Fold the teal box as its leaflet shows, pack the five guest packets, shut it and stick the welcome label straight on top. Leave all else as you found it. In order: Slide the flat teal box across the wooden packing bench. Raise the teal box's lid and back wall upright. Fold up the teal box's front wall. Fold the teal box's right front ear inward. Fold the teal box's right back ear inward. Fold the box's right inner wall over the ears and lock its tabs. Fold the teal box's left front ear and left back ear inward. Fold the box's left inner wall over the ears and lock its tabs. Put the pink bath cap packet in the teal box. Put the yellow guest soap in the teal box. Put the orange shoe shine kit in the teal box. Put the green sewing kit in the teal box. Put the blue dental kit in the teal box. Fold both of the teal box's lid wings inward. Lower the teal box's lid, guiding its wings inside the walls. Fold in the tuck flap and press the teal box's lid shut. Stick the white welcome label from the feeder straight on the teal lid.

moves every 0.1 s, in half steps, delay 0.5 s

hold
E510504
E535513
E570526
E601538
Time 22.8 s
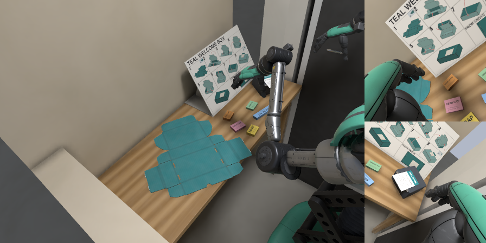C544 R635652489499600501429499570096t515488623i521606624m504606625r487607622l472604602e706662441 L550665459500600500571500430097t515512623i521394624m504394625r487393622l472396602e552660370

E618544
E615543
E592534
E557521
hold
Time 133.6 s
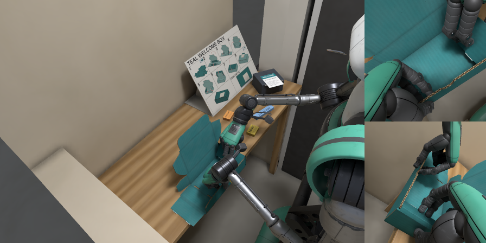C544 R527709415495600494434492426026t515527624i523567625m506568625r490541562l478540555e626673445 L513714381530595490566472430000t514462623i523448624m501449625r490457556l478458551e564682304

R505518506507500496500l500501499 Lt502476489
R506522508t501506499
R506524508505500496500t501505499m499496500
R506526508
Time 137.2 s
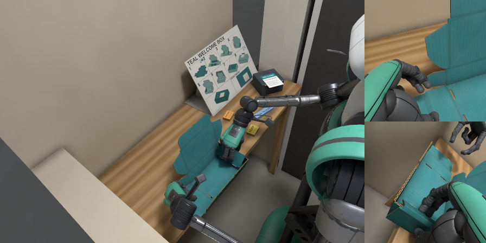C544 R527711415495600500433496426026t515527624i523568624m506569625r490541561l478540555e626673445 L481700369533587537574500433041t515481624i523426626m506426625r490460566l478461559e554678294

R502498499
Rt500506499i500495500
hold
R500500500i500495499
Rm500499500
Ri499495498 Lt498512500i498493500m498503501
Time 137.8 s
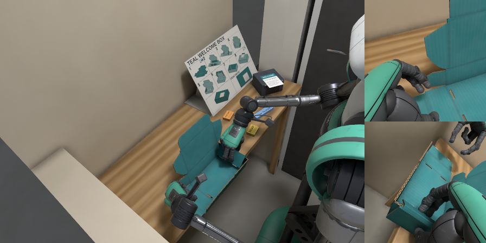C544 R527711415495600499433496426026t515528623i524568624m506569625r490541561l478540555e626673445 L481700369533587537574500433041t515481624i523426626m506426625r490460566l478461559e554678294

Rt500507498 Lt498507501m498506498
Lt497512500i498493500m498506498
Lt497514499i500493500m500506498
Lt498515499i500493500m500506498
Rm500500501 Lt499512499i500493500m500506498
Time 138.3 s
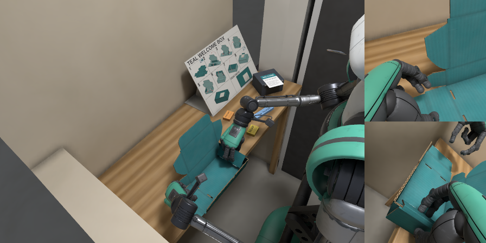C544 R527711415495600499433496426025t515527624i524567625m506568624r490541561l478540555e626673444 L481700369533587537574500433041t515481624i523426626m506426625r490460566l478461559e554678294

Lt499510499i500493500m500506498
Rt500508498 Lt499510498i501493499m500506497
Lt498510497i501493499m501506497
Lt498512496i501493499m500506497
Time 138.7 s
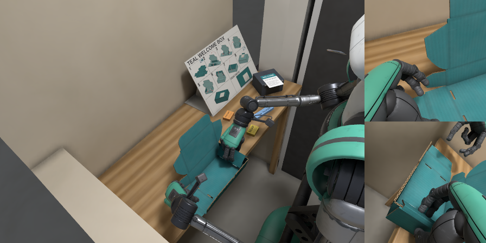C544 R527711415495600499433496426025t515527623i524567624m506568624r490541561l478540555e626673445 L481700369533587537574500433055t512494625i521417626m504432624r490460566l478461559e554678294

Lt498511496i500493499m500505497
Li500493499m500505497
Li500493498m500505496
Rm500500499 Li500493498m500505496
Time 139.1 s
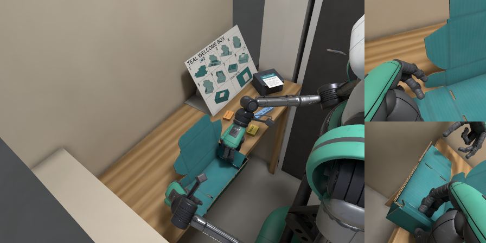C544 R527711415495600499433496426025t515528623i524567624m506568625r490541561l478540555e626673445 L481700369533587537574500433071t510509623i522408626m504440621r490460566l478461559e554678294

Rt501508498 L501502502502500499500t500506497i501494498m500505496
L502504504503500496500t500503498i501494497m501505496
Ri499495499 L504506505506500495500t500503498i501494497m501505496
L504506505508500494500t500502499i500494497m500505496
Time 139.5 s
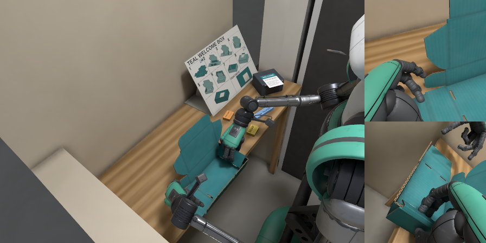C544 R527711415495600499433496426025t515528623i524567624m506568625r490541561l478540555e626673444 L481700369533587537574500433079t509517621i522399624m504446617r490460566l478461559e554678294

Rm500499500 L507510505507502492500i500494497m499504496
L507510505509502491500i500494497m499504496
L505510506509502491500i501494497m499504496
L505508506508500494500i501494497m499504496
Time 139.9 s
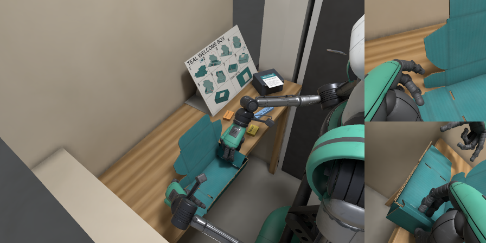C544 R527711415495600499433496426025t515528623i524567624m506569624r490541561l478540555e626673444 L481701369534586538574500433089t508526616i523391622m505453612r490460566l478461559e554678294

L504506505506500495500i501494497m500504496
L505506502505500496500i500494496m500504495
Ri499494499 L503504501i500494496m500504495
Li500494496m500503495
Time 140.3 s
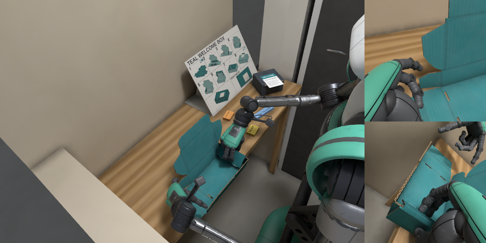C544 R527711415495600499433496426025t515528623i524567624m506569625r490541561l478540555e626673445 L483702370539582542574500432091t508527616i523384618m504458607r490460566l478461559e555678296

Li500495496m500503495
Rm500499500 Li500496497m501503495
Ri500494498 Li500497498m501503495
Lt507479509i499531516m501475522
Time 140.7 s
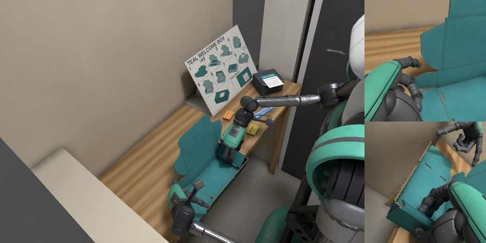C544 R527711415495600499433496426025t515528623i524567624m506569625r490541561l478540555e626673445 L484704371542578546574500432092t508527616i524376614m504463602r490460566l478461559e556679297

Lt507484508i499526516m502428532
Lt506488505i500520511m501430527
Rt501508499 Li500505503m501451508
Li500501501m500483499
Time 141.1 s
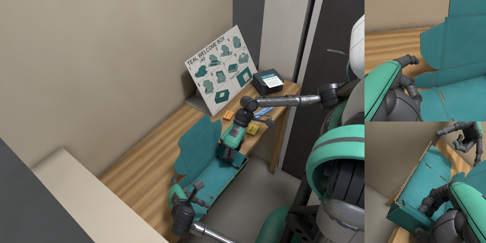C544 R527711415495600499433496426025t515528623i523567625m506568625r490541561l478540555e626673444 L484704372542578546574500432094t508527616i524370609m504467595r490460566l478461559e556679297

Lm500495499
Rm500499500
hold
Rt501508498
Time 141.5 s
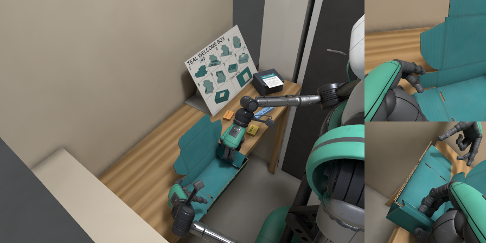C544 R527711415495600499433496426025t515528623i524567624m506568625r490541561l478540555e626673444 L484704372542578546574500432095t515512623i524393624m506411627r490460566l478461559e556679297

Rm500499500
hold
Rt501508497
hold
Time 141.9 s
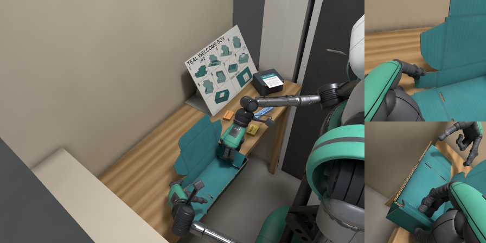C544 R527711415495600500433496426024t515528624i524567624m506568625r490541561l478540555e626673444 L484704372542578546574500432097t515512623i524396625m506394625r490460566l478461559e556679297

hold
Ri499494499
hold
hold
hold
Ri499494498
hold
Rt501508498
Rm500499499
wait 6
Rm500499500
hold
hold
hold
hold
Rt501508499
hold
hold
Rt501508498
Rm500499500
hold
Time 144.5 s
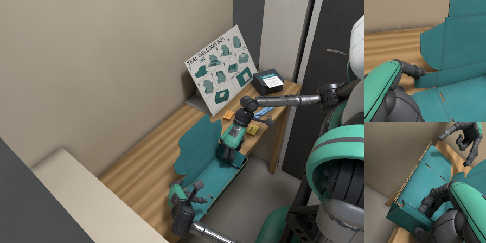C544 R527711415495600499433496426024t515528623i524567624m506568625r490541561l478540555e626673445 L484704372542578546574500432097t515512623i524396625m506394625r490460566l478461559e556679297

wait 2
L496498502t500498501i500501500m500501500
R500496500 L479492512497500504500t500487502i500506501m500506500
R500494500t501507497 L460486522493500508500t500482501i500511500m500512500
R500492500 L450484534493500508500t500485501m500512500
R500492500 L455484540494500505500t499490500i500504498m500512500e453492536
L481480543i500506499m500511500
Ri499495499 L506476539i500505500m500505500
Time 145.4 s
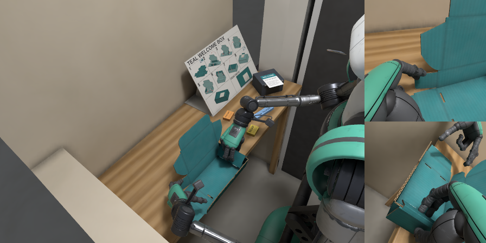C544 R527711415495600500433496426024t515528624i524567624m506568625r490541561l478540555e626673445 L484704372542578546574500432097t515511623i523398625m506394625r490460566l478461559e555679297

L524478531i500506500m500505500
L526480521t500498500i500501500m500501500
Rt501507499 L522490505t501493500i500502500m500503500r500500499l501500499
Ri500494499 L517494494t500499500m500501500r500500501l501500500
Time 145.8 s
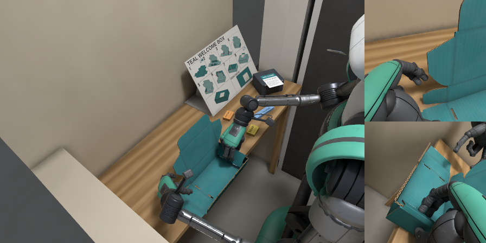C544 R527710415495600500433496426024t515528623i524567624m506568625r490541561l478540555e626673445 L474700380539582542573500432068t515492624i523409625m506411625r490460566l478461559e545677304

L514498488t500495500i500504500m500503500r500500499l500500499
Ri500495499 L512498492t500503500i501502500m501500500r500500501l500500501
Rm500501500 L510500493t500503500
Rt501508498 L508498494m500499500
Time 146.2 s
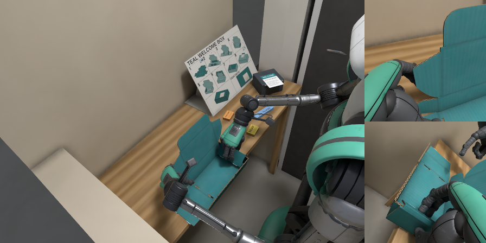C544 R528710415495600499433496426024t515528623i523567624m506568625r490541561l478540555e626673445 L478697384538582542574500432062t515491624i523413625m506414625r490460566l478461559e546678305

L509498491
Rt501508498i499496499 L511498490
Rm500499500 L511500490
L508500494
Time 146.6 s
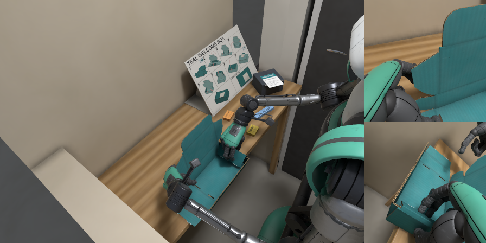C544 R528710415495600500433496426024t515528623i524566624m506568625r490541561l478540555e626673445 L481696382539582543574500432057t515488625i524416625m506416625r490460566l479461559e549678303

R498502501 Li499500500
R497506499
R496510497i499497498
R498510496
